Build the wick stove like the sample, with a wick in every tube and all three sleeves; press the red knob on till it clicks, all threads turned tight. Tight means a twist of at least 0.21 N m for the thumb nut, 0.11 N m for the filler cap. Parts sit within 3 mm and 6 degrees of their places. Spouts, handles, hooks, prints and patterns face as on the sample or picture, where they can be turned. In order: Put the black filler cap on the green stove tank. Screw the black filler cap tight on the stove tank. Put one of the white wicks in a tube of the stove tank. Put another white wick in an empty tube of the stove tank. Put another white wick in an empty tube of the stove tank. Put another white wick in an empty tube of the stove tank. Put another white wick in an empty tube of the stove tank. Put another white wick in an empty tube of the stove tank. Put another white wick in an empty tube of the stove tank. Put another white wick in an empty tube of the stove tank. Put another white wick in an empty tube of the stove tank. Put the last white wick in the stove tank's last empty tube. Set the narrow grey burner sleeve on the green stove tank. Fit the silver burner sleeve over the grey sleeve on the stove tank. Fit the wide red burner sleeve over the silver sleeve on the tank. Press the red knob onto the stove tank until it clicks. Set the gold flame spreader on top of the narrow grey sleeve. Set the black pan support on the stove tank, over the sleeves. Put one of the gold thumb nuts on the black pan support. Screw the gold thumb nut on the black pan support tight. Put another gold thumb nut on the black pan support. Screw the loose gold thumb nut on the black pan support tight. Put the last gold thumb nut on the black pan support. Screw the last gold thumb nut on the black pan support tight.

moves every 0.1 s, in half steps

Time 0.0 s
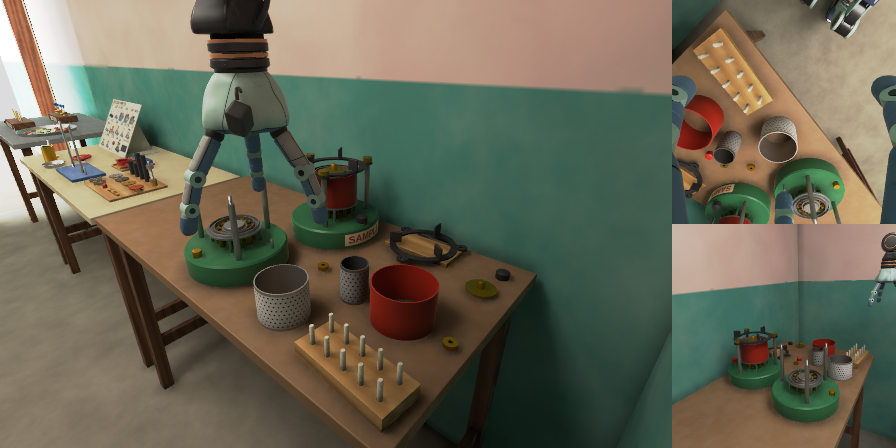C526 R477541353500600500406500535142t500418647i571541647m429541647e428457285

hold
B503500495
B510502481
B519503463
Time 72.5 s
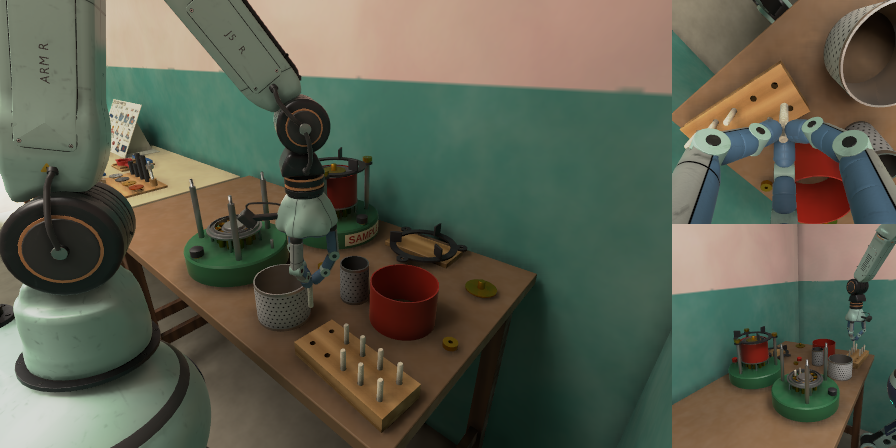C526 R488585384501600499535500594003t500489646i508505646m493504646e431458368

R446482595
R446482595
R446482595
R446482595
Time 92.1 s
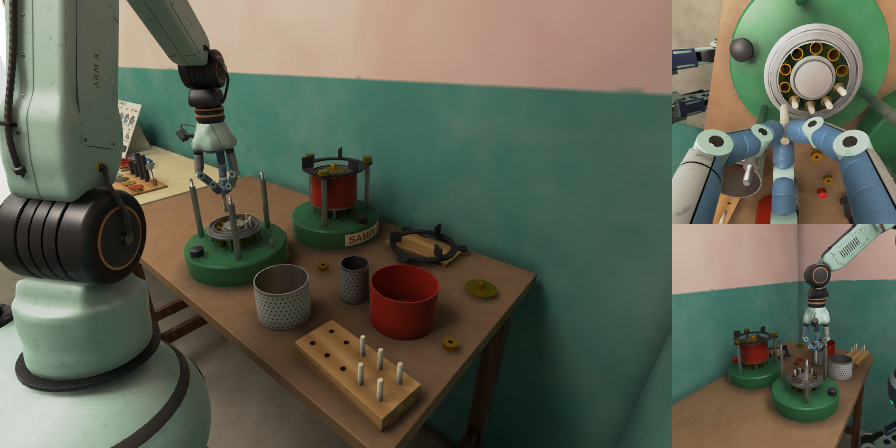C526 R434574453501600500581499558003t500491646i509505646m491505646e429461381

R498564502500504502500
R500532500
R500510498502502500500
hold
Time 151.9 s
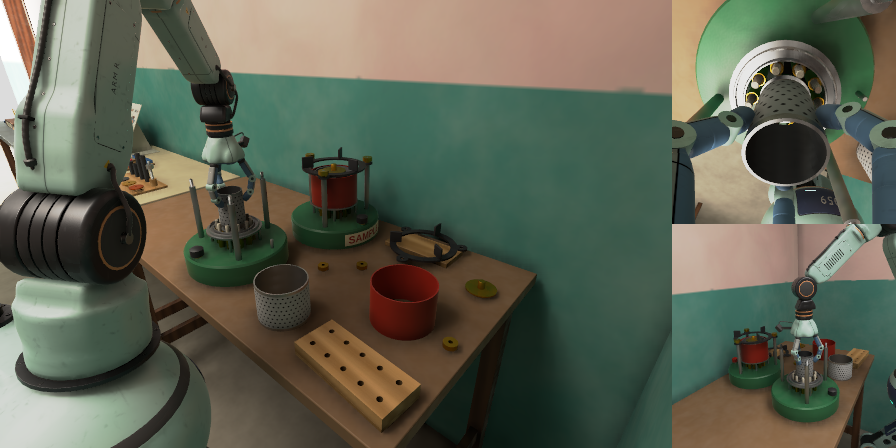C526 R435581463500600500563500423056t500466646i532518646m468518646e430466393

R500520500
R500512500
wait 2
Rt500508498i489494497m511494497
R500500500t500501500i499500500m500500501
Rt500498500i502501500m498501500
R500496500t500496500i503502500m497502500
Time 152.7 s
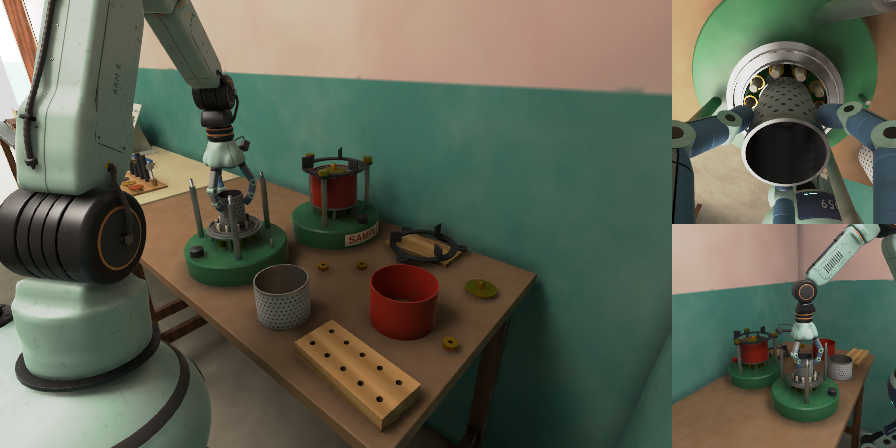C526 R435583463500600500563500423059t500464646i533519646m467519647e430467395

R500476500t500489500i509505500m492505499
R500450500t500476500i519511500m481511500
R502428496t500469500i527515500m474515500
R506418490t500475500i522513500m478512500
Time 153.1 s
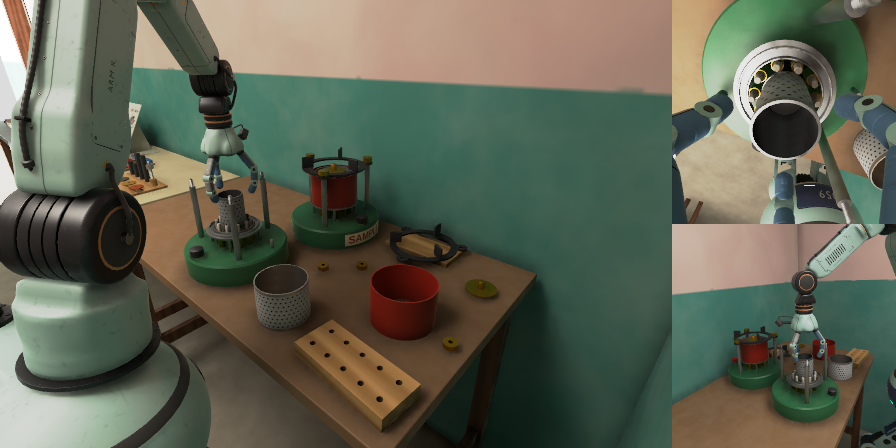C526 R435573463500600501563500423101t500441647i551529647m450529647e430464389

R521432468
R537456445
R549480427
R555496419t500499500
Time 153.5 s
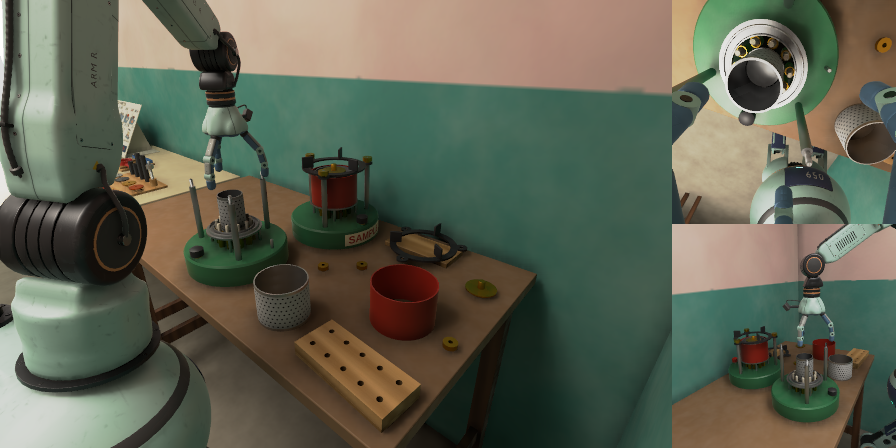C526 R441563455500600501563501423129t500428647i563536647m437536647e429460376

R557502415
R557504415
R555504415
R555504417
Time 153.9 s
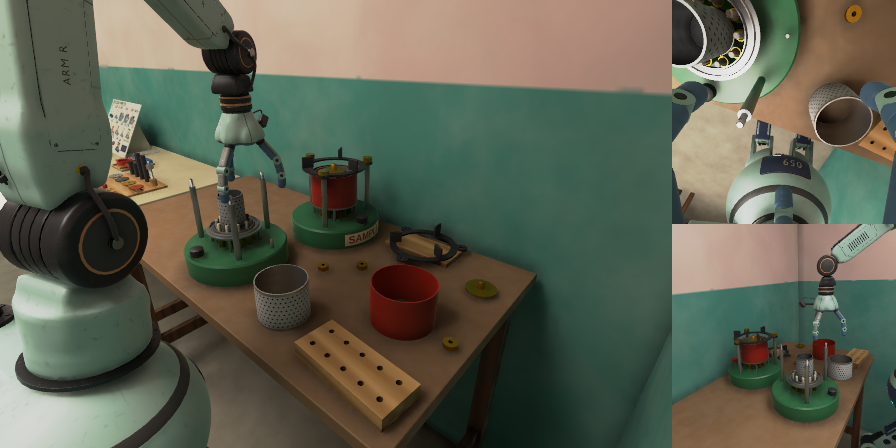C526 R455564434500600501563501423130t500427647i563537647m437536647e426457364

R557506415
R557512417
R553528423
R547548431
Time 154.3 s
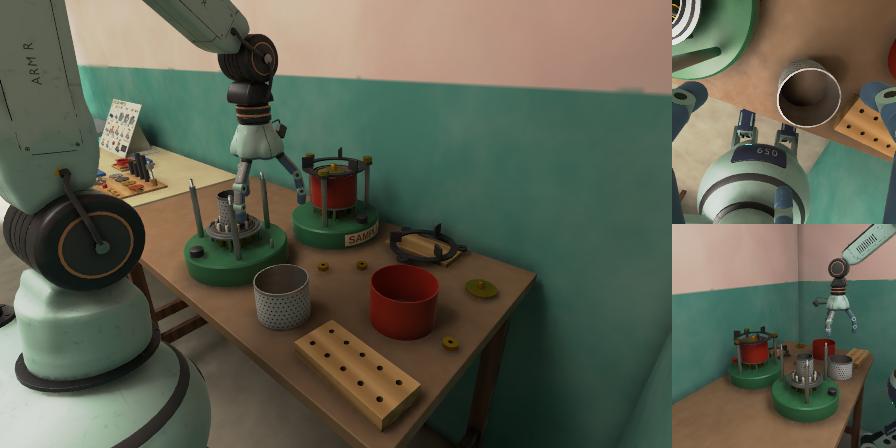C526 R465566418500600501563501423130t500427647i563537647m437536647e421457358

R535572447
R523590466
R512598484
R504594494
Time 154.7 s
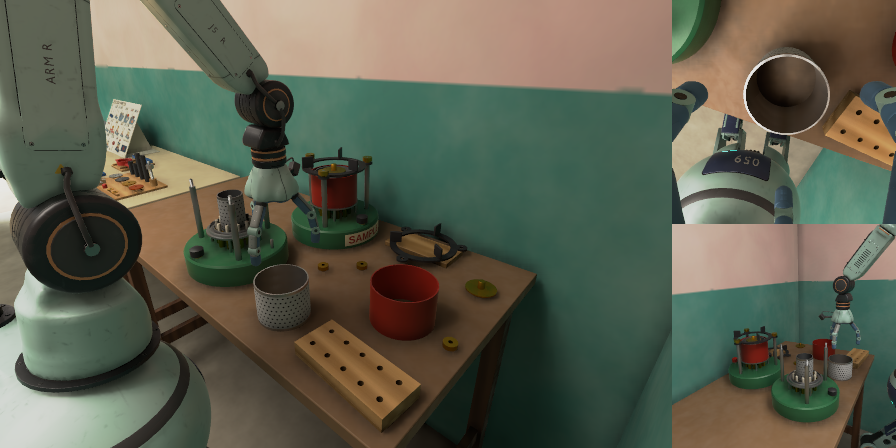C526 R472585408500600500563500423130t500427647i563537647m437536647e429458368

R500576498
R500552500
R500528500
hold
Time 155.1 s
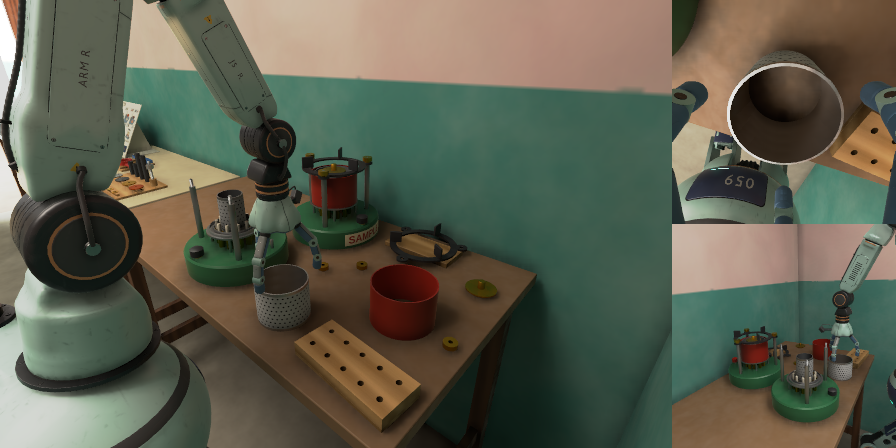C526 R472597408500600500563500423130t500427647i563537647m437536647e437461376

hold
hold
R500510500t500505500i496498500m504498500
R500522500
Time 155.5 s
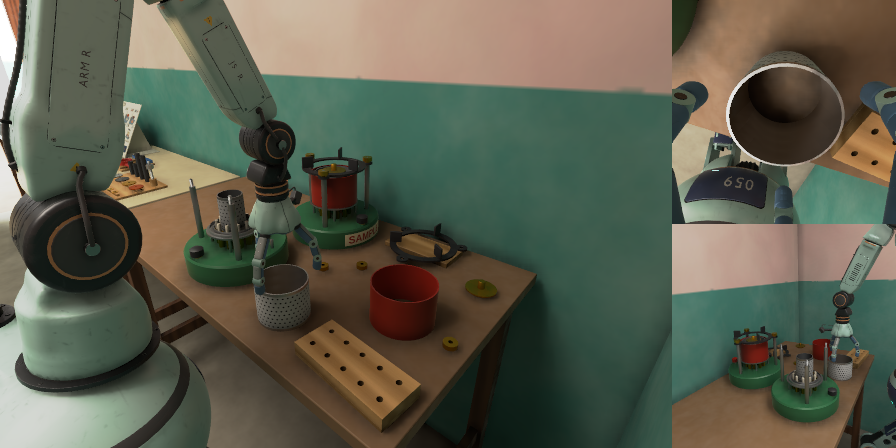C526 R472598408500600500563500423128t500428647i563536647m438536647e438461377

R500532502t500505500i496498500m504498500
R500538502i496498500m504498500
R500538500i496498500m504498500
R500532500t500497500i496498500m504498500
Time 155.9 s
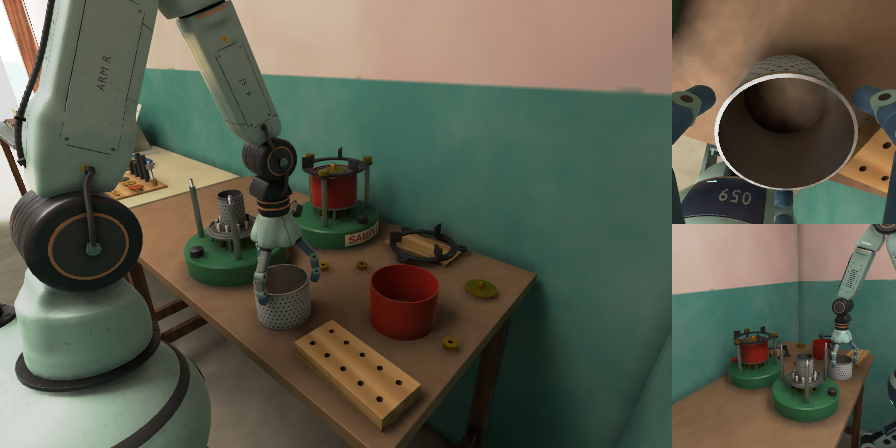C526 R472606408500600500564500423117t500433647i557533647m443533647e443465383

R500520500i496498500m504498500
Ri496497500m504498500
Ri496497500m500500499
Rt500503500i500499500m501500500
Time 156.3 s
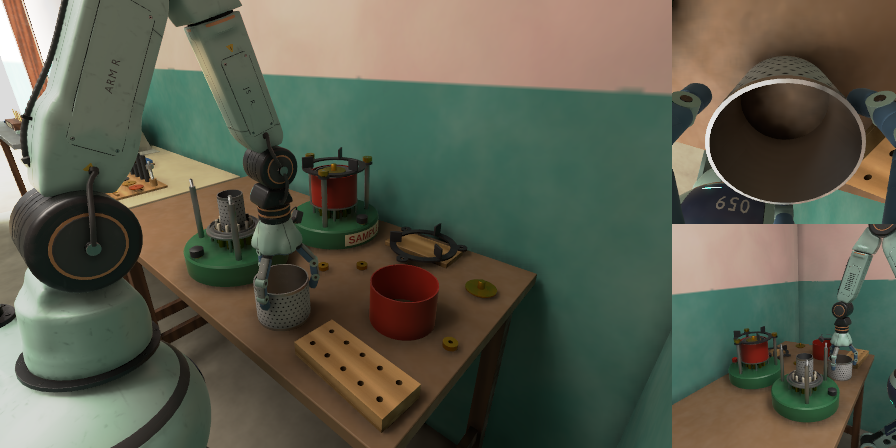C526 R472608408500600500563500423114t500430647i554531647m446531646e445466385

Rt500508501i494497501m507496501
Rt500514501i486492501m515491501
Rt500519500i478488499m523487499
R500496500t500516500i478488498m523488498
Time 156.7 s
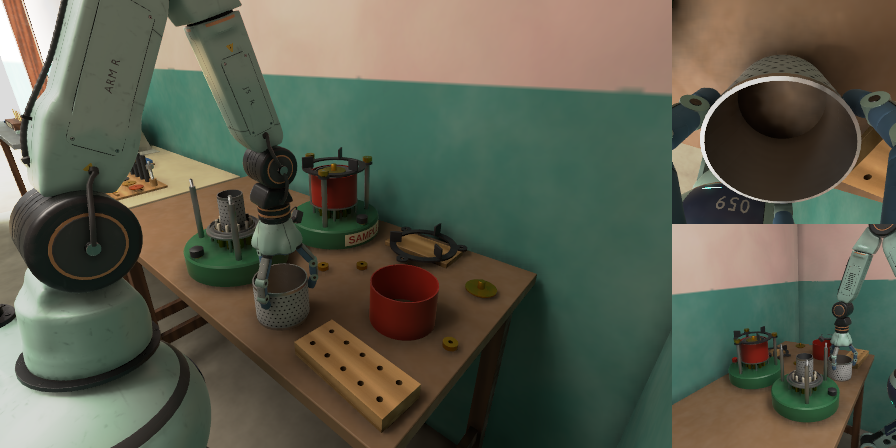C526 R472608408500600500563500423104t500438647i551529647m448529647e445466385

R500472500
R500442500500502500500i478488498
R500416498
R500400498500502500500
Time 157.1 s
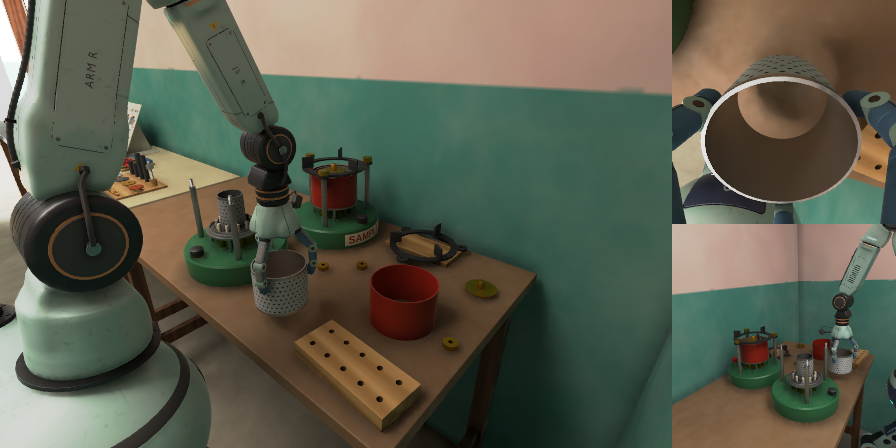C526 R472597408500600500563500422104t500438647i551529647m449529647e437461376

R500394500
R500394502500502500500
R500394502
R498394502
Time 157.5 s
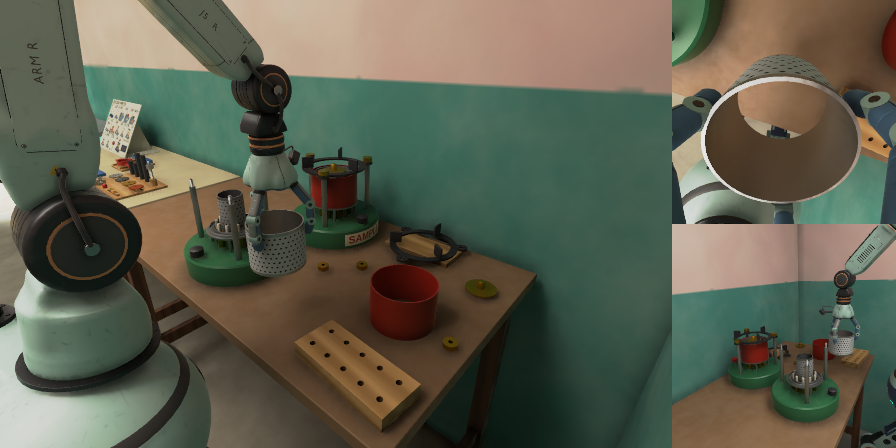C526 R472573408501600501562500421104t500438647i551529647m449529647e421457361

R492396510498502502500
R484402524498504502500
R473416546
R459436565500502500500
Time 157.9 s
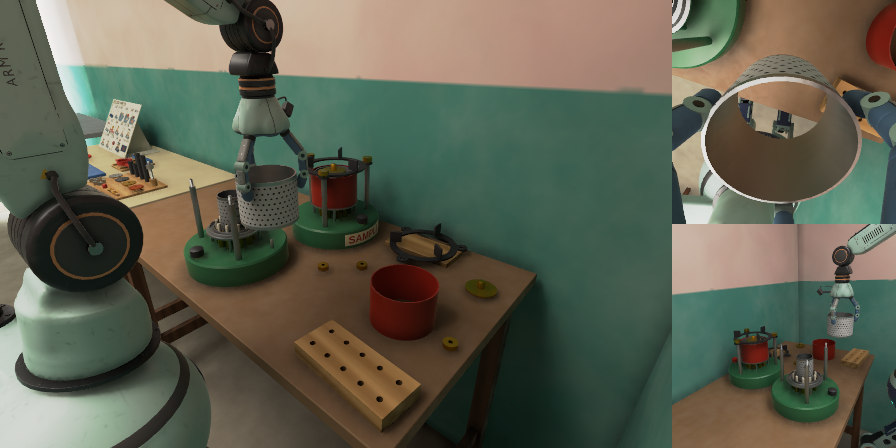C526 R469552413501600500560500420104t500438647i551529647m449529647e415457352

R449462579500502500500
R443482587
R441492589500502502500
R440496591502504502500
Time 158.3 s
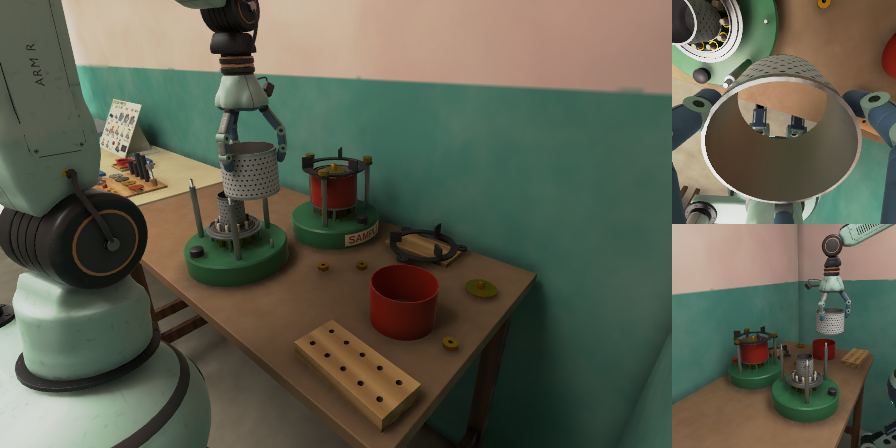C526 R457546431501600499559499419104t500438647i551529647m449529647e422457356

R440498591
R440498591
R440498591502502502500
R441504589i478489498
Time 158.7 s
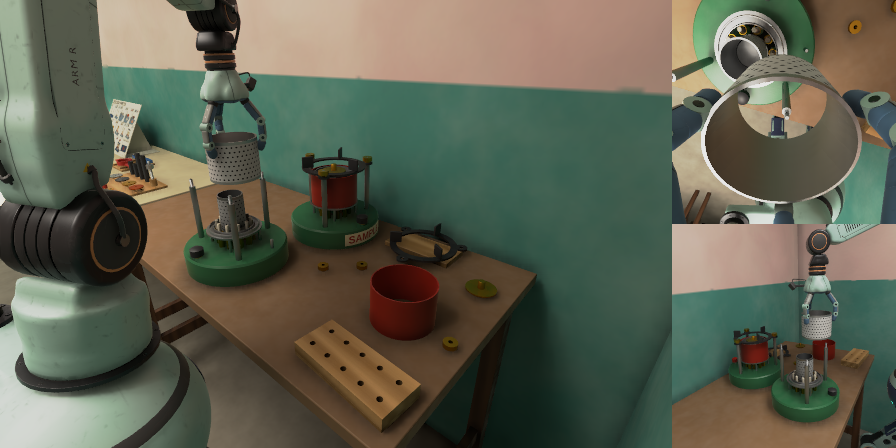C526 R444545450501600500558499418104t500438647i551529647m449529647e428458368

R451526575502502502500
R463548559
R479556534502502500500
R492552514
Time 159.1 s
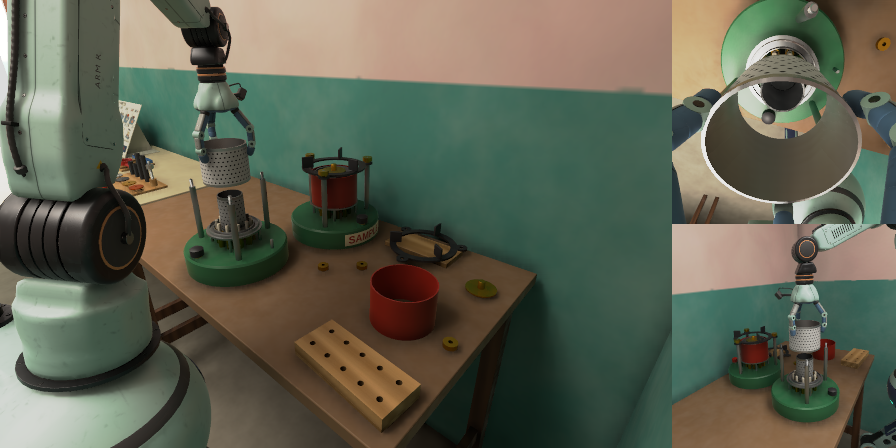C526 R435553463501600500556500417104t500438647i551529647m449529647e429461381

R500530500
R500510498500500502500
R500500500
hold
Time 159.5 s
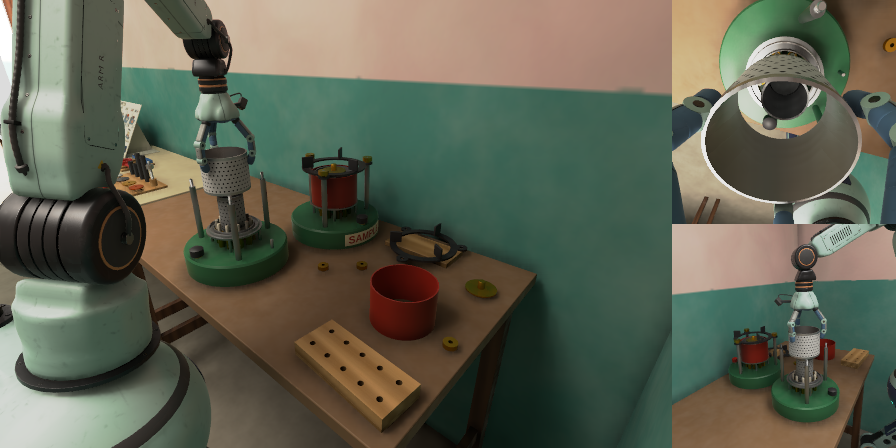C526 R435557463500600500556500417104t500438647i551529647m449529647e429462383

hold
R502506498
R502512498
R502522498m523489498
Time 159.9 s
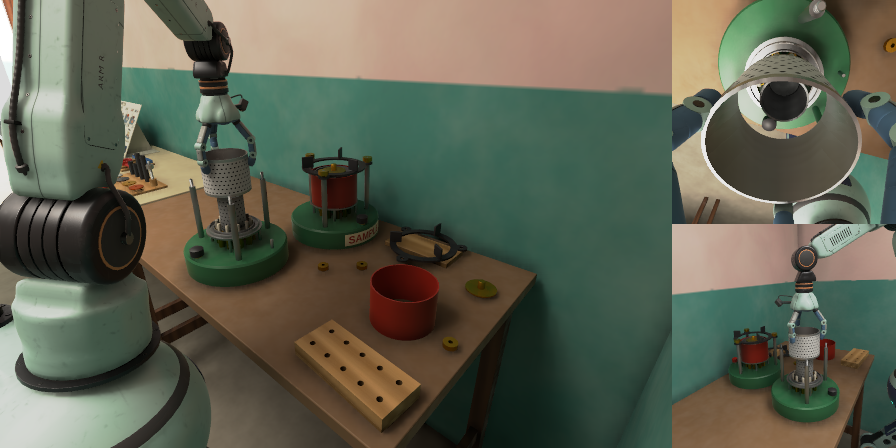C526 R435559463500600500556500417104t500438647i551529647m449529647e429462383

R502530498
R502544498
R500556500
R500562500
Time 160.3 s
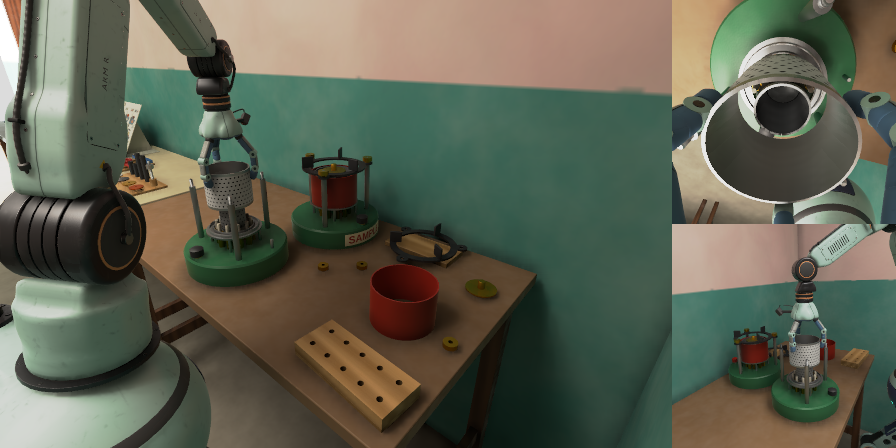C526 R436568463500600500556500417104t500438647i551529647m449530647e429463387

R500562500
R500554500
R500542500
R500532500
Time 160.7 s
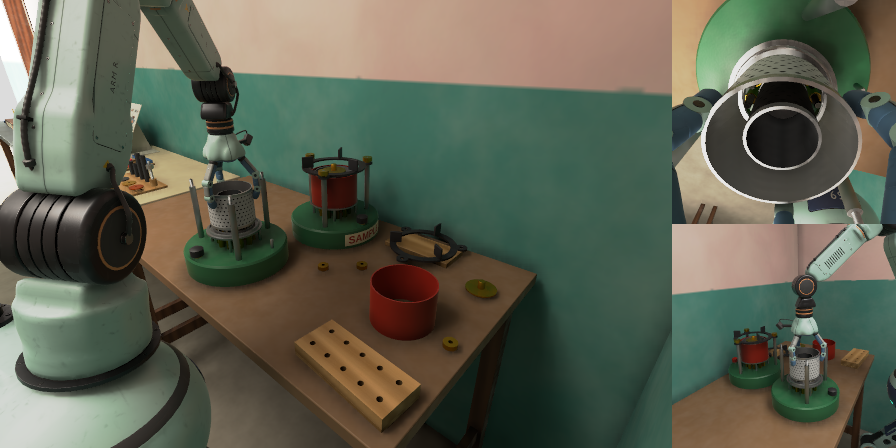C526 R436580463500600500556500417104t500438647i551529647m449530647e430466393

R500522500
R500512500
Ri477490498
hold
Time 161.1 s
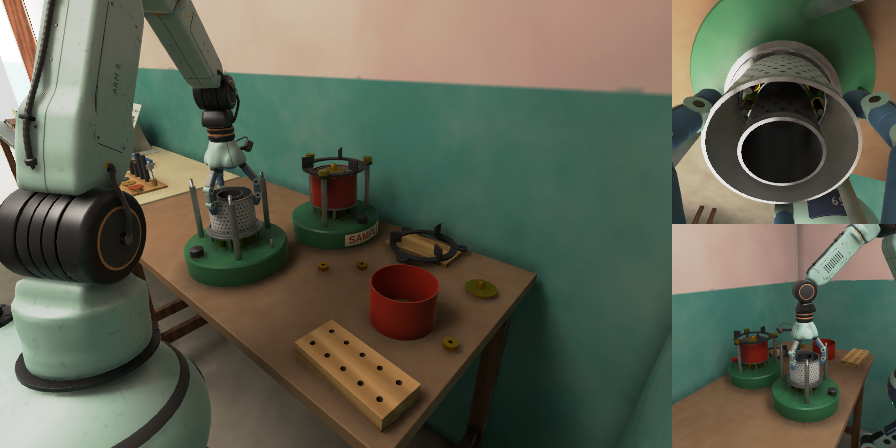C526 R436583463500600500556500417104t500438647i551529647m449530647e430467394

hold
Rt500507500i488495500m512494500
Rt500499500i500499500m501500500
R500500500t500498500i502501500m498501500
R500494500t500496500i503502500m497502500
R500470500500498500500t500490500i509505500m491505500
R500444498500494500500t500483500i518511500m482511500
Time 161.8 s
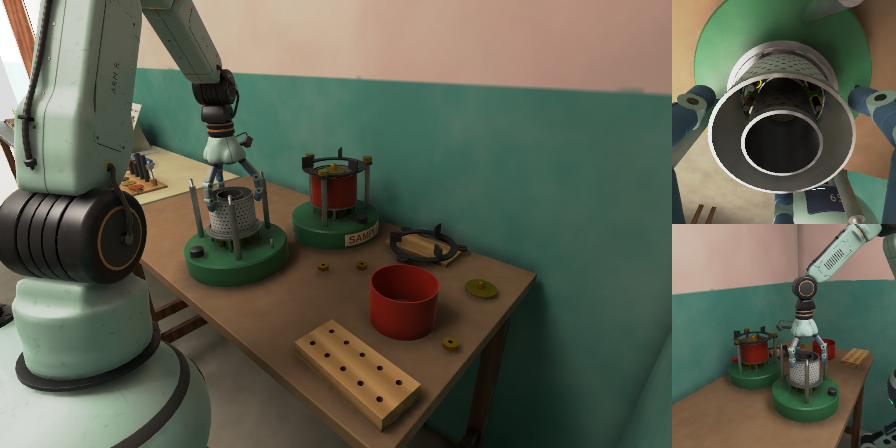C526 R436579463500600500557500418121t500430647i558533647m441534647e430466393

R502418496500486500500t500487500m485509500
R508406494500480500500t500492499i509505499
R532426481500476500500
R557458465500472500500
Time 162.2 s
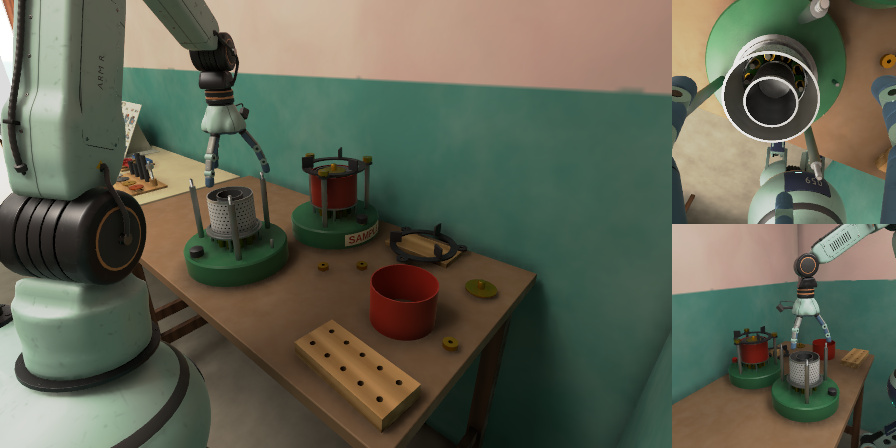C526 R440562460500600501569501428142t500418647i571541647m429541647e429462383

R579490453500472500500
R589514446498476500500
R591526444498478500500
R591530444500478498500
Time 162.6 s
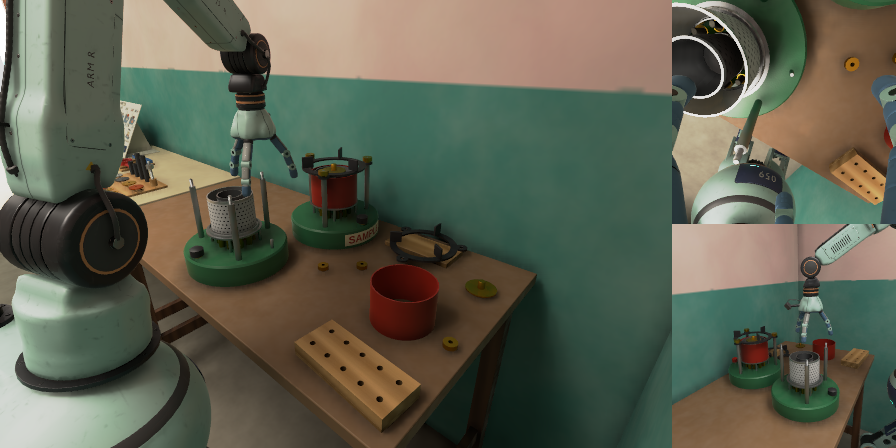C526 R459565448499600501581501442142t500418646i571541647m429541647e431460377

R591530444500476498500
R591530444500476498500
R591532444500478498500
R591532442498478498500
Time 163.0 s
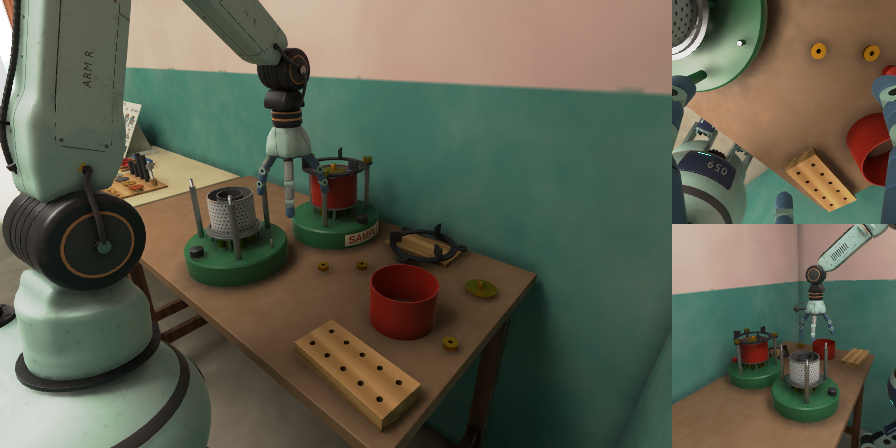C526 R479572436499600501590501457142t500418646i571541647m429541647e435461377

R591530444498478498500
R591530444500476498500
R593530444500476498500
R593532444498476498500
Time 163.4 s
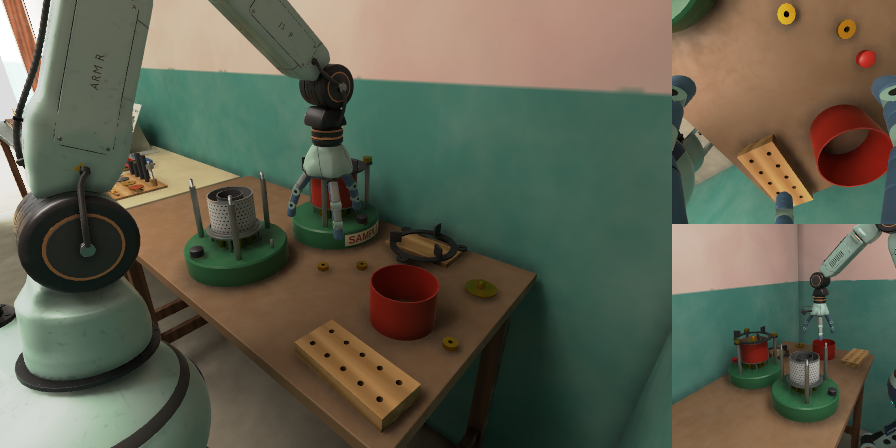C526 R499578424499600501596501473142t500418646i571541647m429541647e443463380

R591532446498478498500
R593530444500478498500
R591530444500478498500
R591532444500476498500
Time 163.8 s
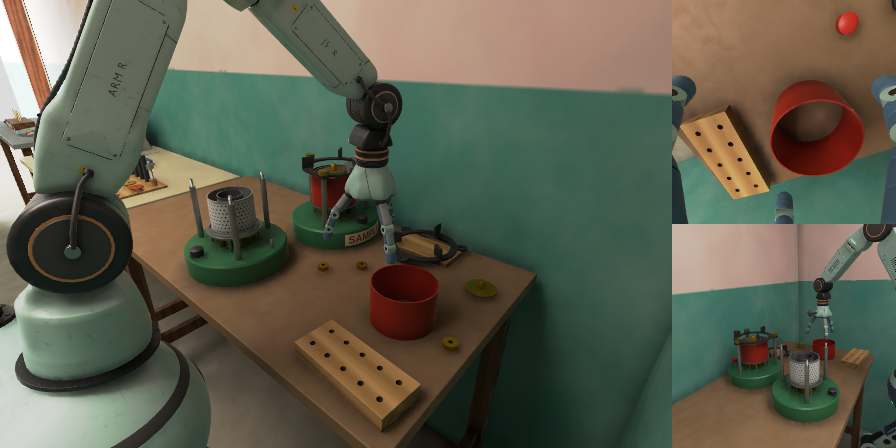C526 R519585411500600501599501490142t500418646i571541647m429541647e455468382

R585536449498476498500
R577542453498478498500
R549550469500482498500
R524550486500486498500
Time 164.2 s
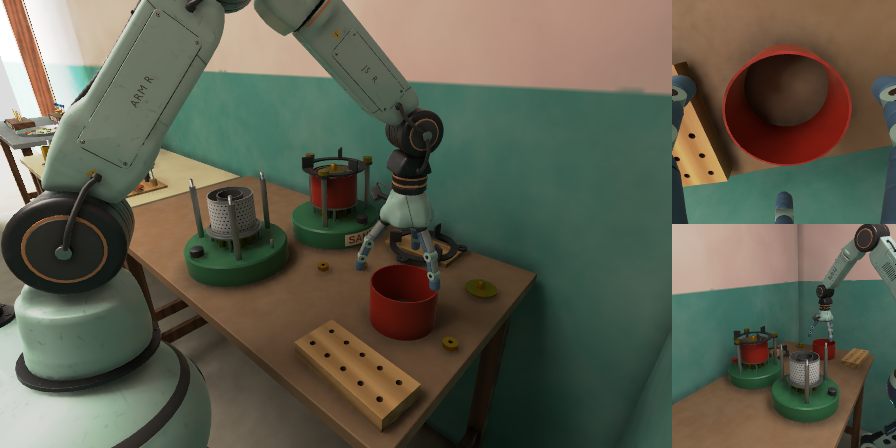C526 R533595403500600501600500505142t500418646i571541647m429541647e468475382

R506530498498492498500
hold
hold
hold
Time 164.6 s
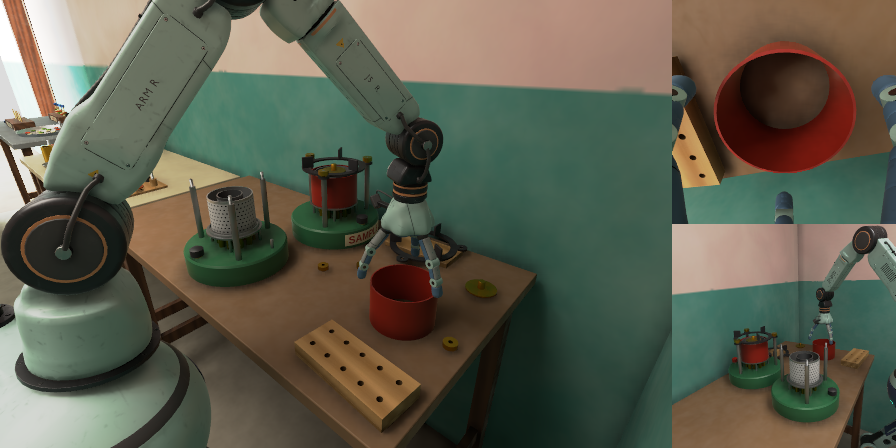C526 R533597403500600500600500508142t500418646i571541647m429541647e471477383

R500510500t500505500i496498500m504497500
R500522500t500506500
R500532500t500505500i496498500
R498538500t500504500i496498500m503498500
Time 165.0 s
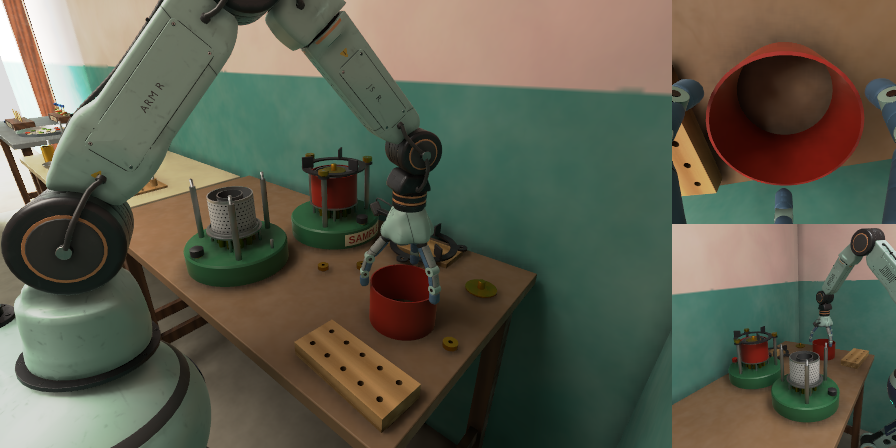C526 R533602403500600500600500507137t500424647i566538647m433538647e472479384

R500538500t500503500i496498500m503498500
R500534500i496498500m503498500
R500520500t500502500i497498500m503498500
R498506500t500503500i501501500m499501500
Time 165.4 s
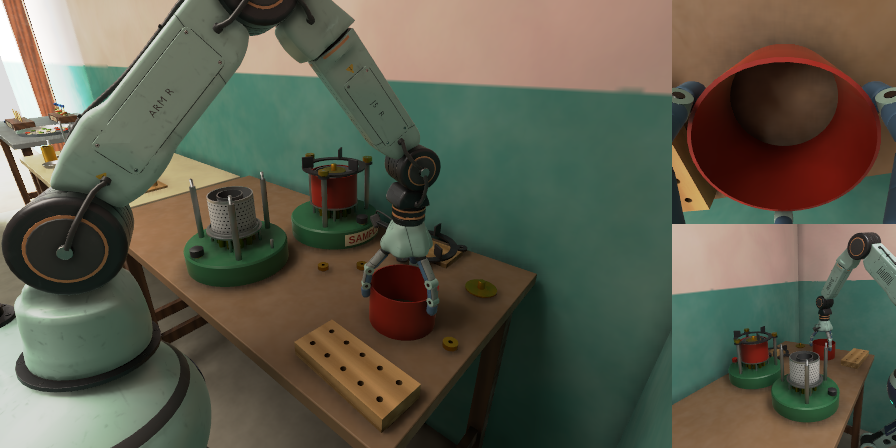C526 R533608403501600500600500507130t500427647i563536647m436537647e476482385

Rt500501500i499500500m501500500
Rt500505501i490494502m510495502
Rt500511502i480488502m520488503
R500496500t500518503i474485502m526485503
R500474500500496500500
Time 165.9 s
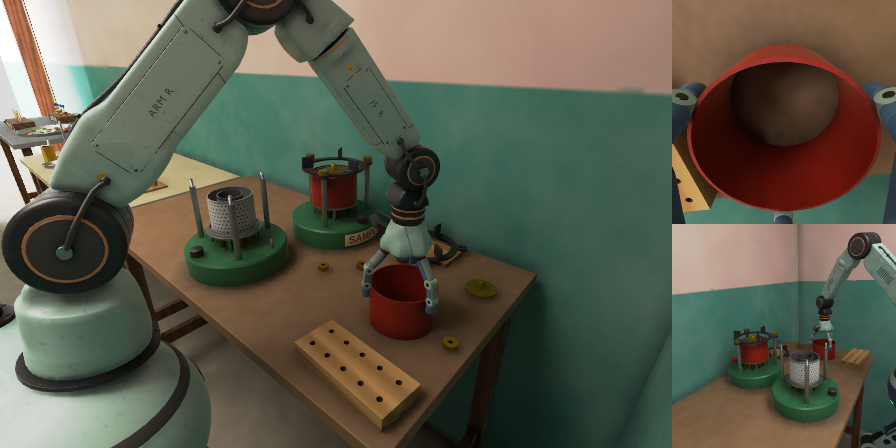C526 R533607403500600500600500508127t500429647i562535647m437536647e476482385

R496450504500490500500
R478436520500484500500
R457436537500480500500m524486503
R441440551500478500500
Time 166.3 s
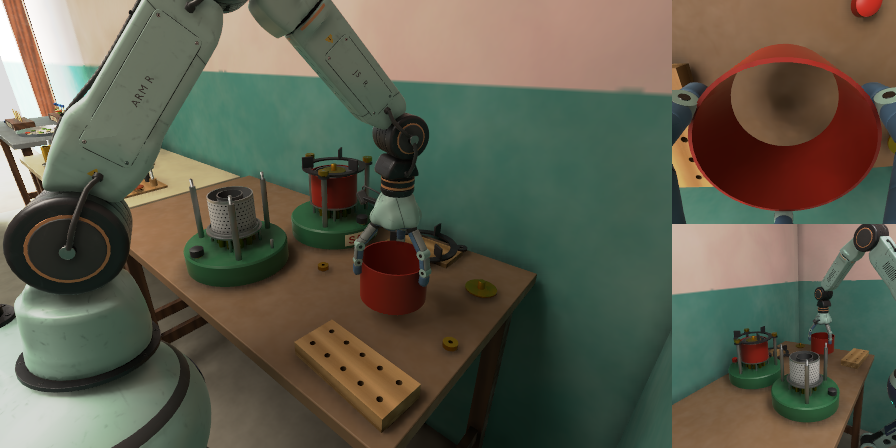C526 R527594408501600500598499520127t500429647i562535647m437536647e467475384

R431446561500478500500
R427452563500478502500
R429452563500478502500
R429452561502478502500
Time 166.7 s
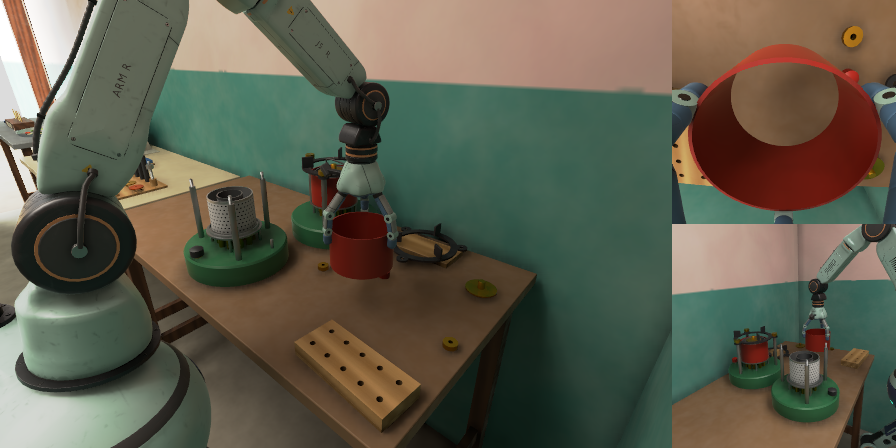C526 R513585420501600500594499534127t500429647i562535647m437536647e454469384

R427452561502478500500
R425452559500478500500
R423452557500478502500
R421450555500476502500
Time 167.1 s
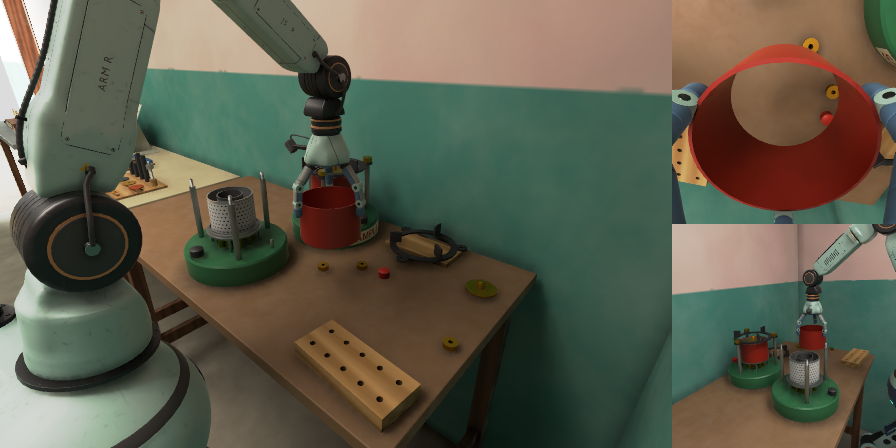C526 R497574433501600500587499550127t500429647i562535647m437536647e443464383

R421450551500476502500
R419452549502478502500
R417452547502478502500
R417452545500478502500
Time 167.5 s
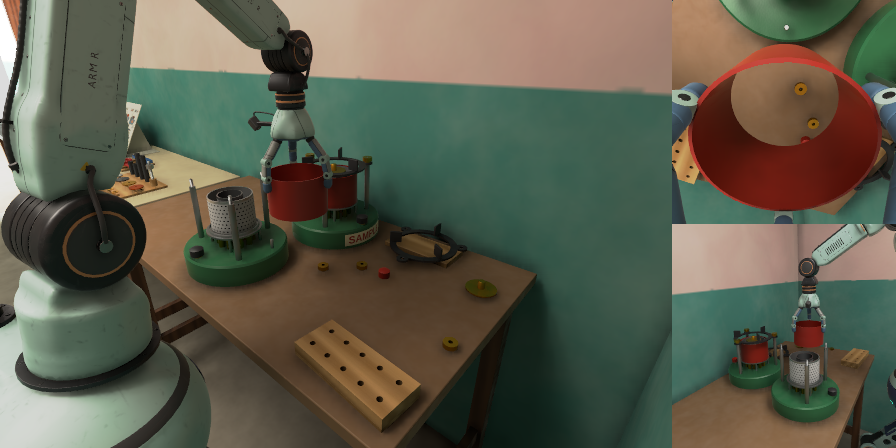C526 R477562445501600500575499566127t500429647i562535647m437536647e436462379

R417452541500478502500
R415452539500478502500
R411450538500478502500
R413452535500478502500
